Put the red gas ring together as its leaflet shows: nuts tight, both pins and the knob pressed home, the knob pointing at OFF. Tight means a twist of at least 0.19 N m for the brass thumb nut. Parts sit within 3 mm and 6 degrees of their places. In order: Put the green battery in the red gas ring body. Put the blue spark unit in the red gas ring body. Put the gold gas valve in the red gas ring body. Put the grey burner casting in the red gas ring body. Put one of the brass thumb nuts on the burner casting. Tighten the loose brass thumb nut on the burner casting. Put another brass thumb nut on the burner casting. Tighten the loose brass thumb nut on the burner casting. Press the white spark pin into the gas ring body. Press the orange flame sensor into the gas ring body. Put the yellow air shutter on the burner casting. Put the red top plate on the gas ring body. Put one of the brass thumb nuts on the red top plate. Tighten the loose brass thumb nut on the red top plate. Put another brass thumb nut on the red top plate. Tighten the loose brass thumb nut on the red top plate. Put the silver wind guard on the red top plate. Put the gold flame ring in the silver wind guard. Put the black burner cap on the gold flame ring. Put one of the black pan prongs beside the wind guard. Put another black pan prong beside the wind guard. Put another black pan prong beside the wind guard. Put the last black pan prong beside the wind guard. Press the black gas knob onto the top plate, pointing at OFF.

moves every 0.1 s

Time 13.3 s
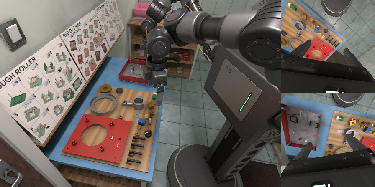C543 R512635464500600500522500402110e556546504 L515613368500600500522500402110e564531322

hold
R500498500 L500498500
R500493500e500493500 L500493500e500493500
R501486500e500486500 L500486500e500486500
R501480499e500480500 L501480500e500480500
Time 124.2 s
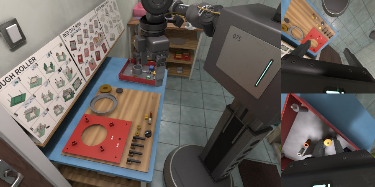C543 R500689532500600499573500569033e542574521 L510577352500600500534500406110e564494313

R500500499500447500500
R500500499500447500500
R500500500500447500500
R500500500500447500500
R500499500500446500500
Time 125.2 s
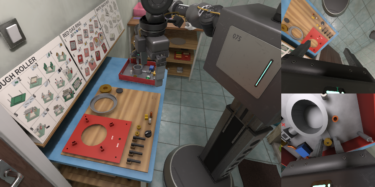C543 R500689531500600500410500543029e542574521 L510577353500600500534500406110e564494313

hold
hold
hold
hold
hold
R500499500500522500500
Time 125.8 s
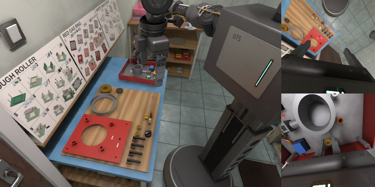C543 R500689531501600500407500537022e542574521 L510577353500600500534500406110e564494313

R500499500500544500500
R500499500500553500500
R500499500500554500500
R500499500500553500500
R500499500500553500500
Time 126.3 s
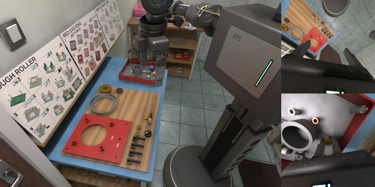C543 R500689531501600500477501597022e542575521 L510577352500600500534500406110e564494313

R499499500500554500500
R499499500500554500500
R499499500500554500500
R499499500501554500500
R499499500501553500500
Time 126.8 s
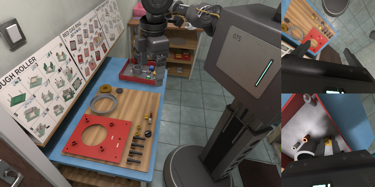C543 R500689531500600499569500573022e542575521 L510577353500600500534500406110e564494313

R500499500500553500500
R500499501500553500500
R500499501500554500500
R500499501500553500500
R500499501500554500500
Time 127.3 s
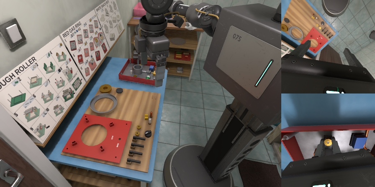C543 R500689531499600499599500484022e543575521 L510577352500600500534500406110e564494313

R500499501500554500500
R500499501500553500500
R500499501500553500500
R500499501500553500500
R500499500500554500500
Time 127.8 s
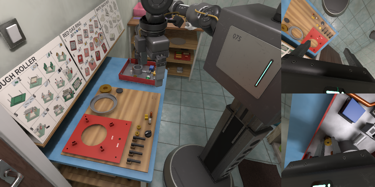C543 R500689531499600500541500409022e543575521 L510577352500600500534500406110e564494313

R500499500500554500500
R500499500500554500500
R501499500500553500500
R501499500500553500500
R501499500500554500500
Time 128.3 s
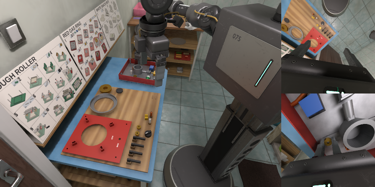C543 R500689531500600501447500415022e543575521 L509577353500600500534500406110e564494313

R501499500500554500500
R500499500500550500500
R500499500500531500500
R500499500500512500500
hold
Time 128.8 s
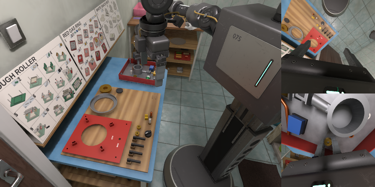C543 R500689531500600501409500458022e543575521 L510577352500600500534500406110e564494313

hold
R500499500500499500515
R500499500500495500511
R500499500500478500500
R500499499500459500500
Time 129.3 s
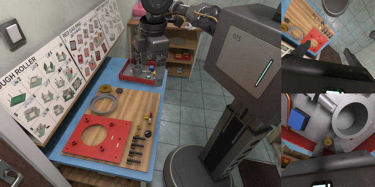C543 R500689532500600501420500440033e543575521 L510577353500600500534500406110e564494313

R501499499500450500500
R501500499500447500500
R500500500500446500500
R500500500500446500500
R500500500500447500500
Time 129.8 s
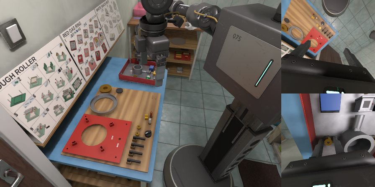C543 R500689532499600500506500400033e543575521 L510577353500600500534500406110e563494313

R500500499500447500500
R500499499500447500500
R500499500500447500500
R500499500500447500500
R500500500500447500500
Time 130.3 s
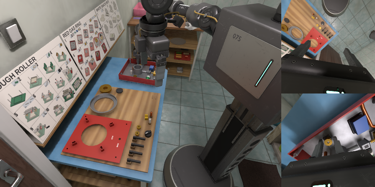C543 R500689531500600499586500449033e543575521 L510577352500600500534500406110e563494313

R500500500500447500500
R500500500500447500500
R500500499500447500500
R501500499500447500500
R501499500500447500500
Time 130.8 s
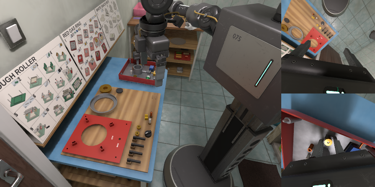C543 R500689531501600499590500543033e543575521 L510577352500600500534500406110e564494313

R501499500500447501500
R500500500500447501500
R500500500500447500500
R500500500500446500500
R500500500500446500500
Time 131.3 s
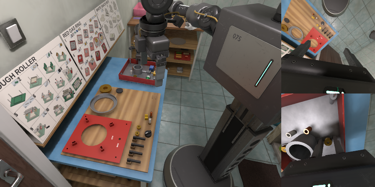C543 R500689531501600499514501599033e543575521 L510577353500600500534500406110e564494313

R500500500500447500500
R500499500500447500500
R500499500500447500500
R501500500500447500500
R500500500500447500500
